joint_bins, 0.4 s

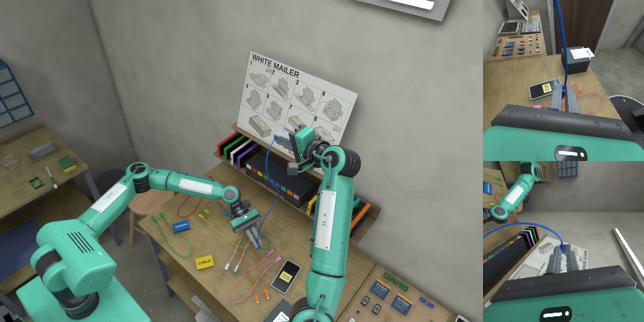R joints 115 33 -68 60 -38 73 -136, 663 -126 662, 15 95 -27, -12 29 95, 11. L joints 87 22 -92 83 139 -48 106, 608 -107 174, -20 -84 -50, -94 31 -14, 8. Torso joints 525. Base. Camera 72 -541 1256, 52 50 -69, 69 -73 -1

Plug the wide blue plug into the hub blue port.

102 157 123 172 131 92 123 0 133 140 127 144 106 159 108 0 128 128 128 128
